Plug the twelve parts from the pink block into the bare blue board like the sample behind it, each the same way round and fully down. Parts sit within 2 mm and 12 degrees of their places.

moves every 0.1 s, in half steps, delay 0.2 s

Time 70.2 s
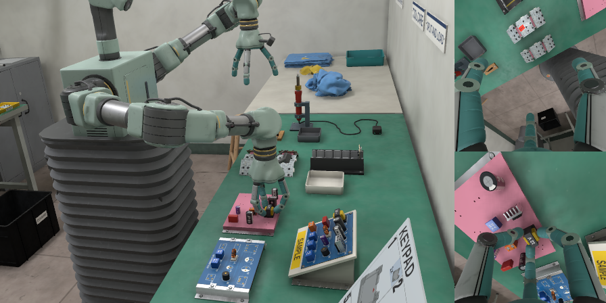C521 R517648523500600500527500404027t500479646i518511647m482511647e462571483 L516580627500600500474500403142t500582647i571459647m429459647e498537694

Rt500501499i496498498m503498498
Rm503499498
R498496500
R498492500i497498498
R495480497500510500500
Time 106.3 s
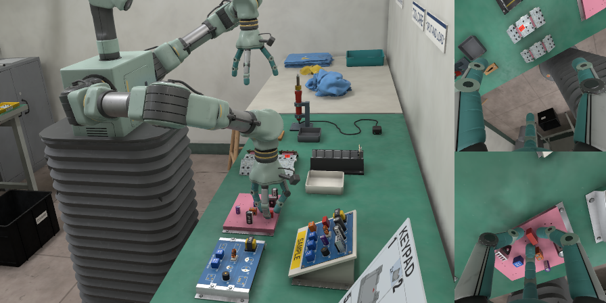C521 R518649521500600500403499474026t500479647i518510647m482511647e464561486 L516580627500600500474500403142t500582647i571459647m429459647e498537694

Rt500505500i495498500m504497500
hold
Rt500505500i495497500m505497500
Rt500505500i495497500m505497500
Rt500501500i499499500m505497500
Rt500502499i496498498m503498498
R498496500t500502498i496497497m502500498
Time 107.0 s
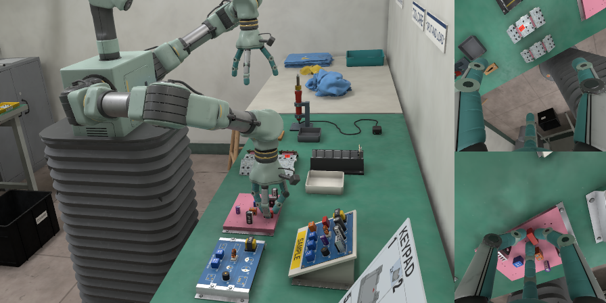C521 R518649521500600500403499474016t500485647i514508648m486508647e464561486 L516580627500600500474500403142t500582647i571459647m429459647e498537694

R498490500
R492480494502508498500
R485466481502522498500
R475460463500546500500
R465460444500568500500
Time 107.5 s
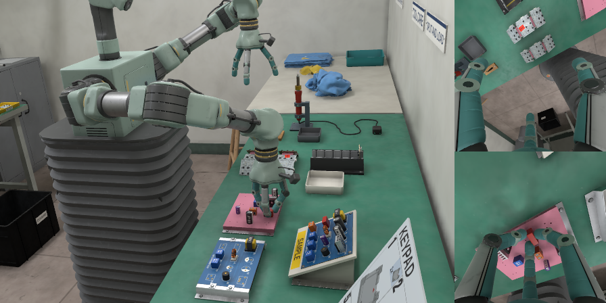C521 R517648521500600500403500476015t500485646i514508647m487507646e462560485 L516580627500600500474500403142t500582647i571459647m429459647e498537694

R454468426500590500500
R447480412500606500500
R443490404500616500500
R441496403500620500500
R442498407500618500500e425512451
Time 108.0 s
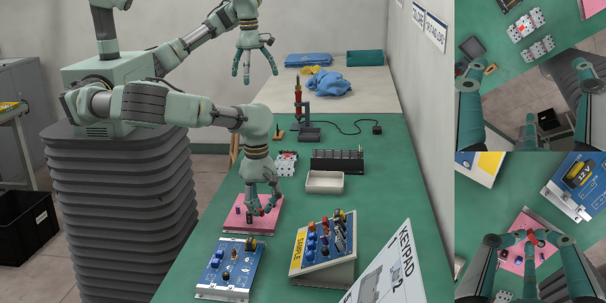C521 R509641507500600500406500533015t500485646i514508647m487507646e449558474 L516580627500600500474500403142t500582647i571459647m429459647e498537694

R445498412500610500500e431506460
R452498425500594500500e441508468
R462498441500576500500
R473502461500552502500
R485510479
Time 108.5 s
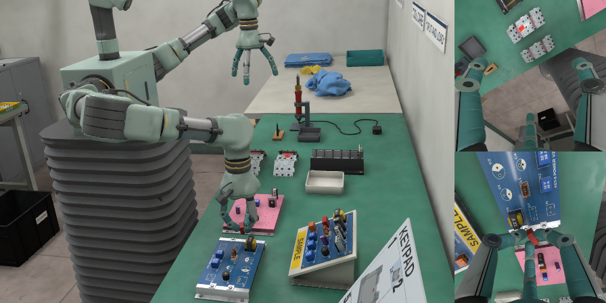C521 R498641489501600500457500590015t500485646i514508647m487507646e434560465 L515580627500600500474500403142t500582647i571459647m429459647e498537694

R494514493498512500500
R498514500
R498508502
hold
hold
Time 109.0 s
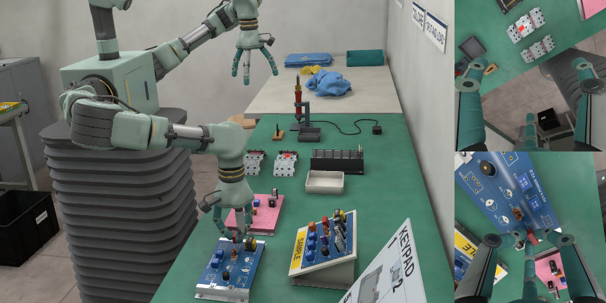C521 R496644485500600500474500597015t500485646i514508647m487507646e432562464 L516580627500600500474500403142t500582647i571459647m429459647e498537694

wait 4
R498498502
hold
hold
R498496502
hold
hold
R498502500
R498506498500502500500
R498508498
R498506498
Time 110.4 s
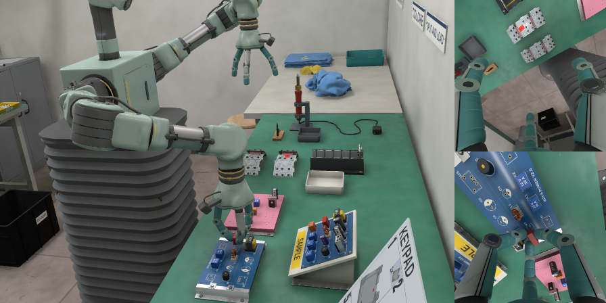C521 R496645485500600500474500597015t500485646i514508647m487507646e432563464 L516580627500600500474500403142t500582647i571459647m429459647e498537694

R498506500
R497506503
R497506503
R498504502
R498504500
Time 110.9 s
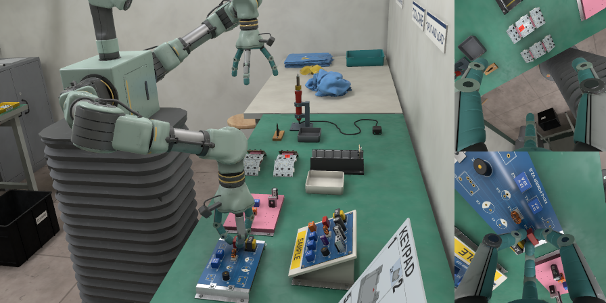C521 R496647484500600500475500597015t500485646i514508647m487507646e432564464 L516580627500600500474500403142t500582647i571459647m429459647e498537694

hold
hold
R498498502
hold
hold
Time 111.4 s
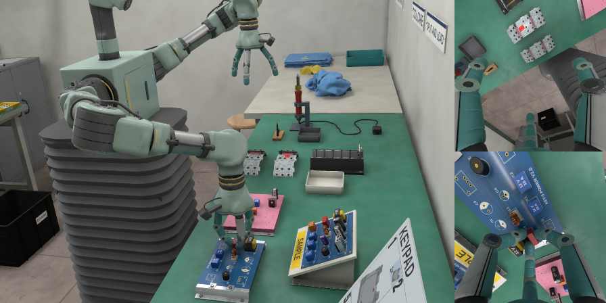C521 R496648484500600500475500597015t500485646i514508647m487507646e432564464 L516580627500600500474500403142t500582647i571459647m429459647e498537694

Rt500501500i499498499m501501500
Rt500500501i500500501m501500500
Rt500498500i501501500m499501500
R498496500t500497500i502501500m497502500
R498492500i502501499
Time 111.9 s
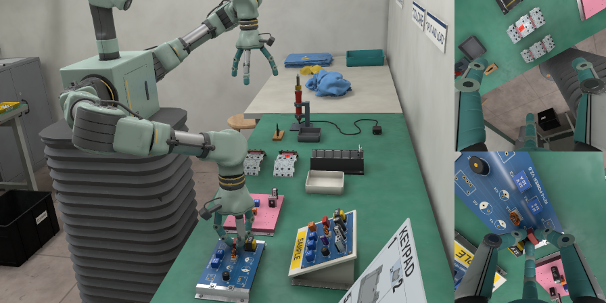C521 R496648484500600500475500597016t500484647i514509647m487507646e433564464 L516580627500600500474500403142t500582647i571459647m429459647e498537694

R498486500
R498474500t500499500i502501500
R499462506t500499500m499501500
R507458523500492500500
R519460549500484500500
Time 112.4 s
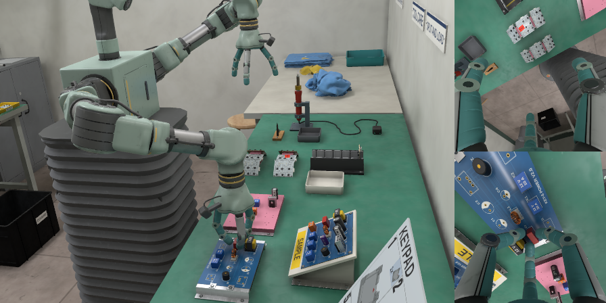C521 R496646484500600500475500597021t500481647i517510647m484509646e432563464 L516580627500600500474500403142t500582647i571459647m429459647e498537694

R535472582500470500500
R550484612500460500500
R560492638500450500500e607486566
R568496655500442500500
R570496664500440500500
